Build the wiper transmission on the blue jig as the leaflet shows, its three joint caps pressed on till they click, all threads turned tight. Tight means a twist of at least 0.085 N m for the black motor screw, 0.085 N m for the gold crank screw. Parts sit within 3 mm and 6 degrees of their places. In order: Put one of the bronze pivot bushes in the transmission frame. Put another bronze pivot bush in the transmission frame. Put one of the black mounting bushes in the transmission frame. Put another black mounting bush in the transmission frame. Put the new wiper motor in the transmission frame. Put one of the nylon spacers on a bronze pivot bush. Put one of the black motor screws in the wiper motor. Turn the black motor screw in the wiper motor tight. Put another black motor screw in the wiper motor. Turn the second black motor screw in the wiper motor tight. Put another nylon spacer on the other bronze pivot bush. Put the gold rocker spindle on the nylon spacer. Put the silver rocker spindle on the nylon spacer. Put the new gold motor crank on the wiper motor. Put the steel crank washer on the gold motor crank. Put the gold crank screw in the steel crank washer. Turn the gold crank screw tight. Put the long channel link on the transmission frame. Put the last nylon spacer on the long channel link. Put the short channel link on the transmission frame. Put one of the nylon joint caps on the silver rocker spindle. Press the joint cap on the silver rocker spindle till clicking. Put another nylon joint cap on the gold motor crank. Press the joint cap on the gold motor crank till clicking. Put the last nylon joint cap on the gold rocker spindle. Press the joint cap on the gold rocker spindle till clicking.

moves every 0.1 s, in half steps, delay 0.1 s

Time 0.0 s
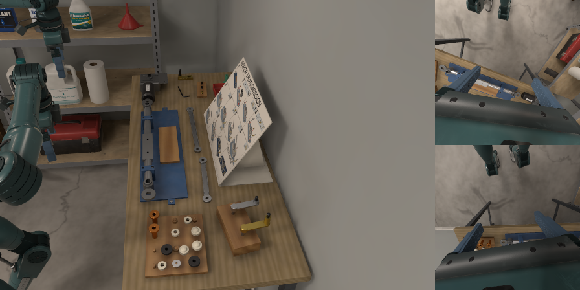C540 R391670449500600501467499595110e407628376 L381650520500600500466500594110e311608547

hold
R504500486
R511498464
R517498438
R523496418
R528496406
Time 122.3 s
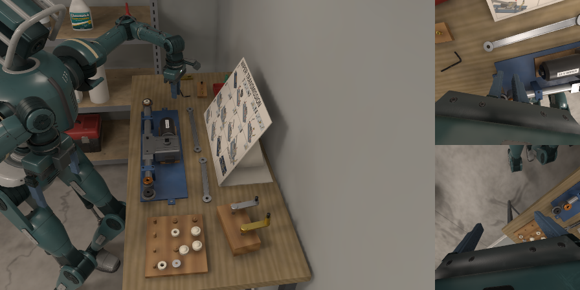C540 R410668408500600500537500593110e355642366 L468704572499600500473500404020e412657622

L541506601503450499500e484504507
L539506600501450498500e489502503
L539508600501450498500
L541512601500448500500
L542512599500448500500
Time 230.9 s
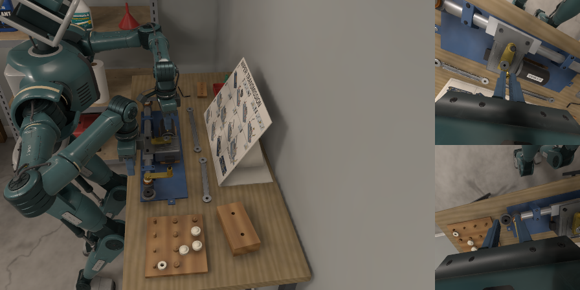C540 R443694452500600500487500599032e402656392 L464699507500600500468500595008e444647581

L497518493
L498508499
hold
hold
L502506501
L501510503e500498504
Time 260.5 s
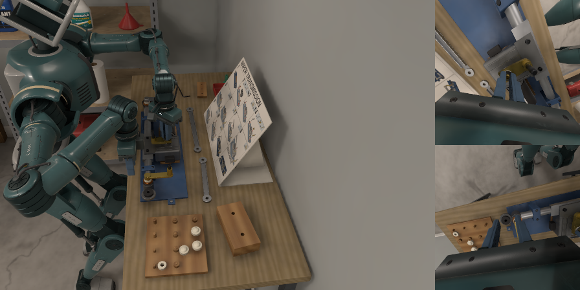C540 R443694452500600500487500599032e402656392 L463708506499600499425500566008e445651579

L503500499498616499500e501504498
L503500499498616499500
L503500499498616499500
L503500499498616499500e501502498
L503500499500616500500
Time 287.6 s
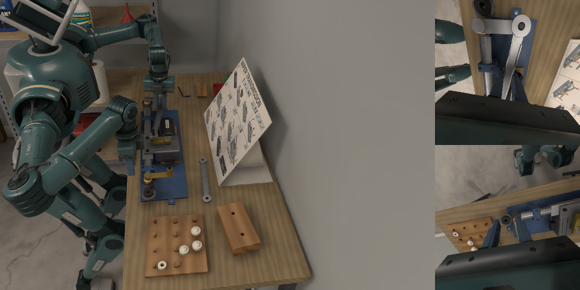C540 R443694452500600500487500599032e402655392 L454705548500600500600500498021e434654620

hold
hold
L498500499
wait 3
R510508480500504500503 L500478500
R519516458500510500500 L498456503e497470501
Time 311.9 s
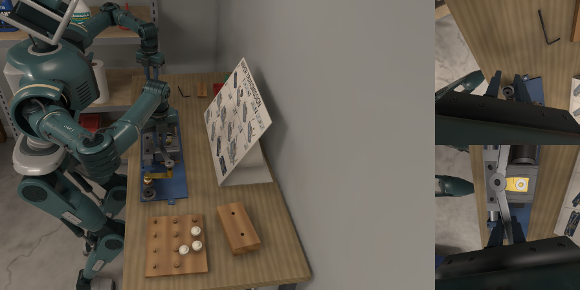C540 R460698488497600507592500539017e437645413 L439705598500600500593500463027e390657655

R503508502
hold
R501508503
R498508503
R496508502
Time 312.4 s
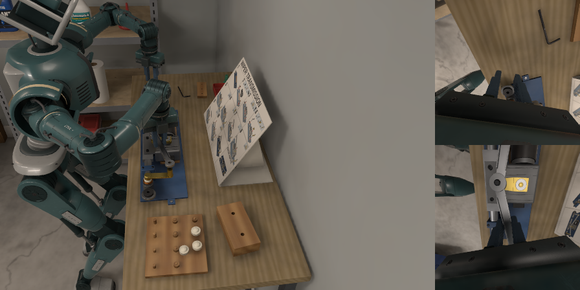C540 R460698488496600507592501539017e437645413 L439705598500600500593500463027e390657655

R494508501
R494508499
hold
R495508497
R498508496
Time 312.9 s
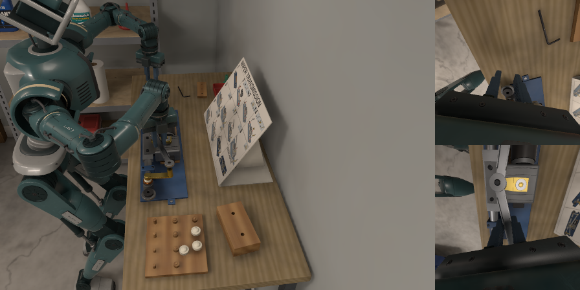C540 R460698488497600507592500539017e437645412 L439706598500600500593500463027e390657655

hold
R499508497
R502508497
R503508499
R504508500
R502508501
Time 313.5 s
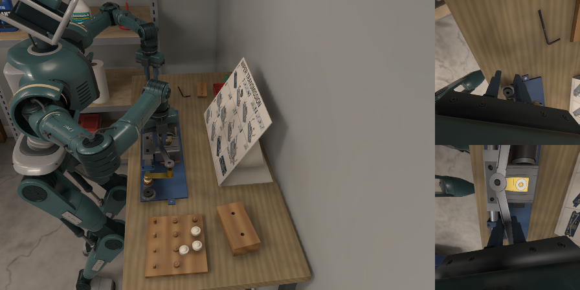C540 R460698488496600508592501539017e437645413 L439705598500600500593500463027e390657655

hold
R500508500
R498508499
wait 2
R500508500
R501508498
R503508499
R504508500
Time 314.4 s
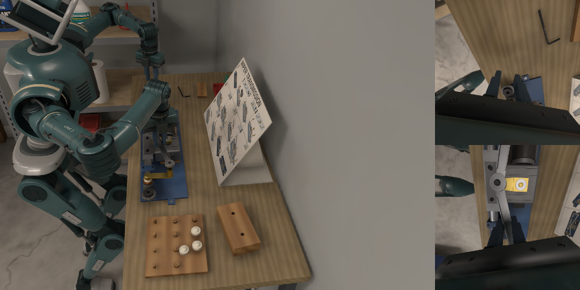C540 R460698488496600508592500539017e437645413 L439705598500600500593500463027e390657655

R505508503
hold
R504508505
R501508506
R499508506
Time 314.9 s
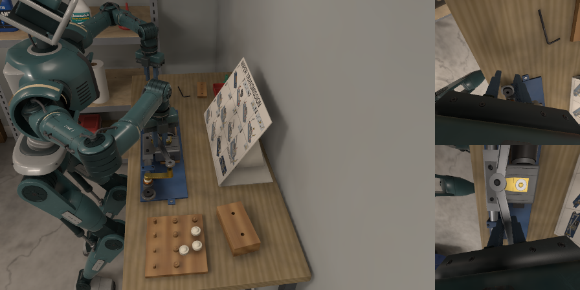C540 R460698488496600507592501540017e437645413 L439705598500600500593500463027e390657655

R497508505
R493508503
R492508502
R492508502
R491508499
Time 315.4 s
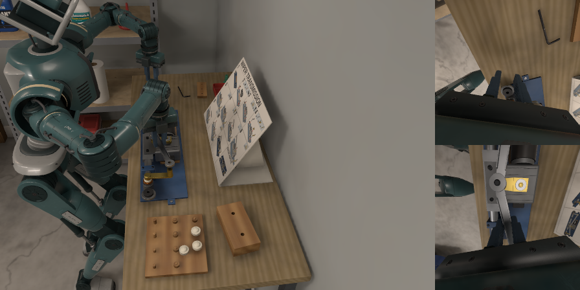C540 R460698488497600507592500539017e437645413 L439705598500600500593500463027e390657655

R492508497
R493508496
hold
R496508495
R499508494
R501508494
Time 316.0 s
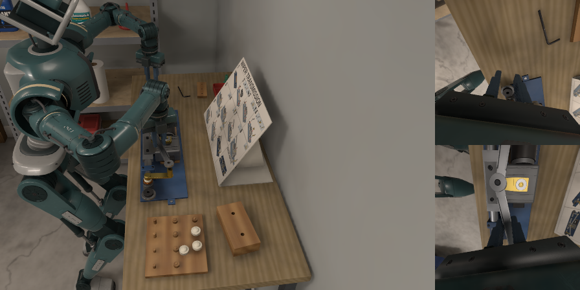C540 R460698488497600508592499539017e436645412 L439706598500600500593500463027e390657655

R503508495
R505508496
R507508497
R507508500
R506508501
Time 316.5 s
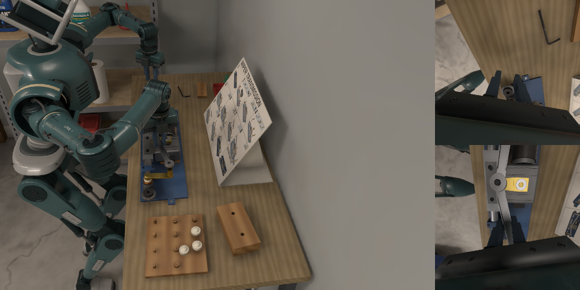C540 R460699488496600508592501539017e437645412 L439705598500600500593500463027e390657655

R503508502
R502508501
R500508500
hold
R498508499
hold
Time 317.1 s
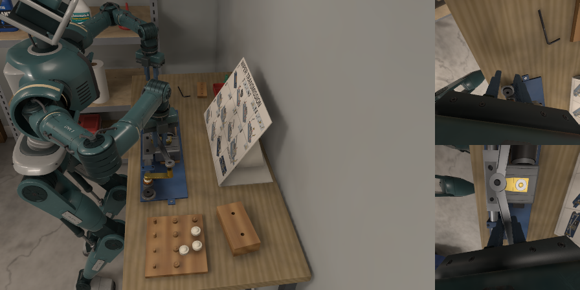C540 R460699488496600508592501540017e437645413 L439705598500600500593500463027e390657655

hold
R498500499
R498492499e499492502
R500486500e497486501
R500482500
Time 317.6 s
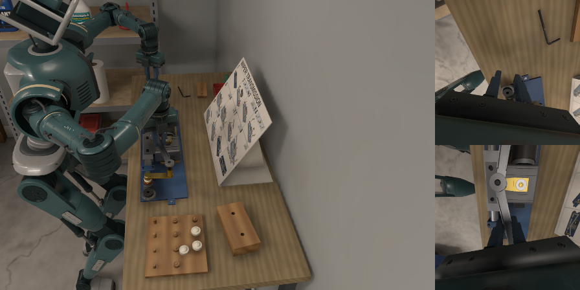C540 R460698488496600508592501539017e437645413 L439706598500600500593500463027e390657655

R500488500
hold
R500498500
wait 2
R500496500503500502500
R500492500508500503500
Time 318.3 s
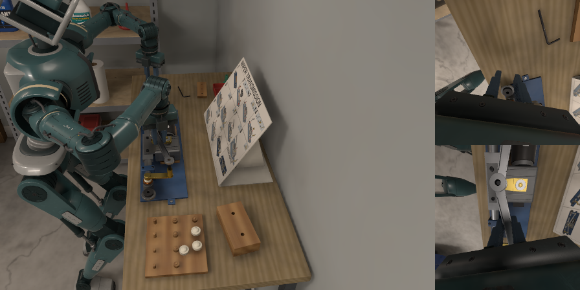C540 R460696488496600508592501539017e436643413 L439705598500600500593500463027e390657655

R500492500510500504500
R502494501508500503500
hold
hold
hold
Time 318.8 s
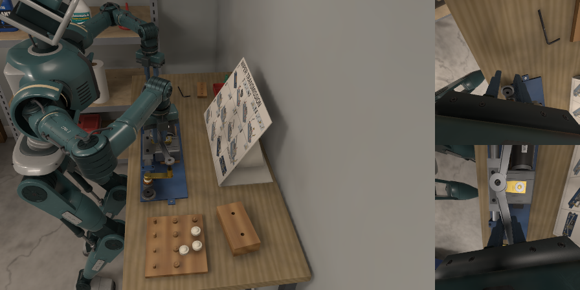C540 R460694488494599514592500539017e435644411 L439705598500600500593500463027e390657655

R498506499497500501500
R497512501496500500500
R497512501
R498510499
R499508497
R500510500502500501500
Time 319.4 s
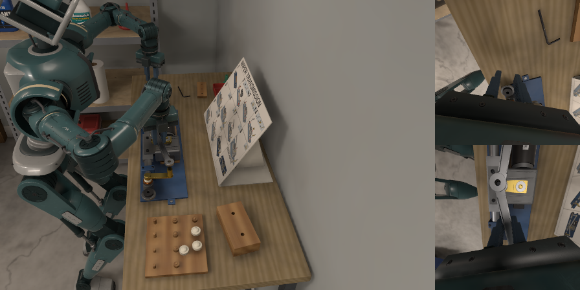C540 R460696488494599512592501539017e435645411 L439705598500600500593500463027e390657655

R499514502503500502500
R499518502505500503500
R498514499
hold
R498508499502500501500
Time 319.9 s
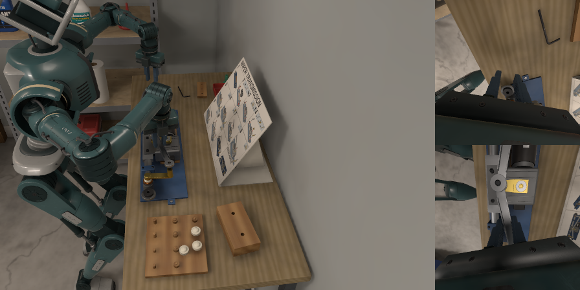C540 R460698488493599514592501539018e435646410 L439705598500600500593500463027e390657655

hold
hold
R500508500
R502508501
hold
R503508502
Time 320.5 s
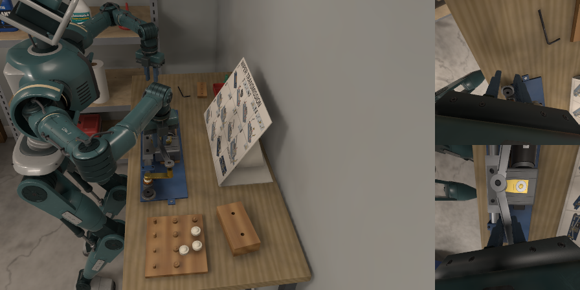C540 R460699488493599515592501539017e435646410 L439705598500600500593500463027e390657655

hold
R501508503
hold
R498508503
R496508502
R496508500
R494508499
R495508497
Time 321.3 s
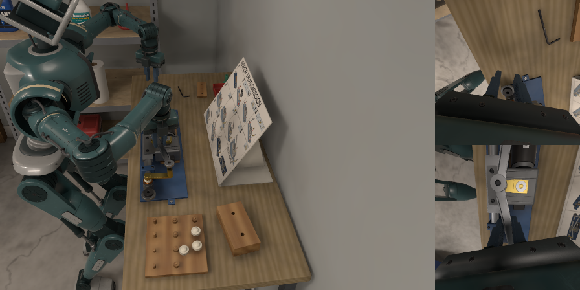C540 R460698488494599515592500539017e434646410 L439705598500600500593500463027e390657655

R498508496
hold
R501508498
R504508498
R503508499
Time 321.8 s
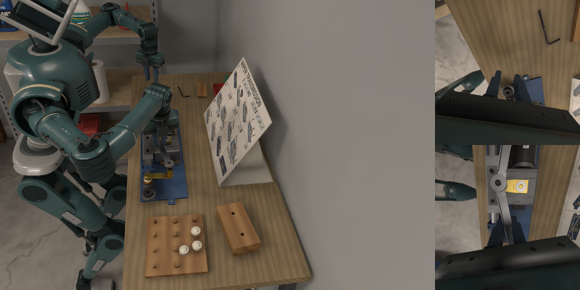C540 R460698488493599515592500539017e434646410 L439705598500600500593500463027e390657655

R504508500
hold
R502508501
R500508500
hold
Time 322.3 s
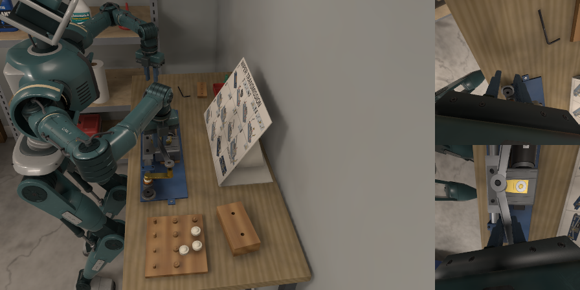C540 R460699488493599515592501539017e435646410 L439705598500600500593500463027e390657655

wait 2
R501508498
R503508499
R504508500
R505508503
hold
R504508505
R501508506
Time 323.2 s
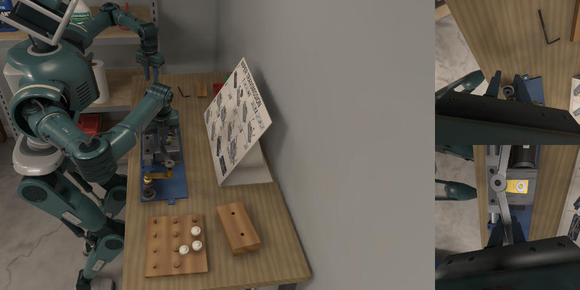C540 R460699488492599515592501539017e435646411 L439705598500600500593500463027e390657655

R500508504
R497508505
R495508504
R493508503
R492508502
R491508499
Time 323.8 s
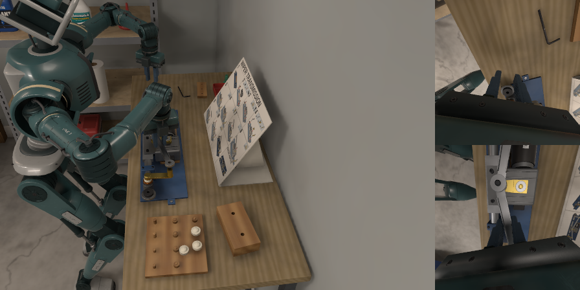C540 R460698488494599515592500539017e435646410 L439705598500600500593500463027e390657655

R492508497
R493508496
hold
R496508495
R499508494
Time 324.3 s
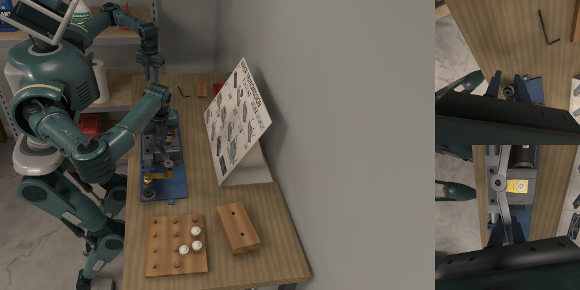C540 R460699488494599515592499538017e434647410 L439706598500600500593500463027e390657655

R501508494
R503508495
R505508496
R507508497
R507508500
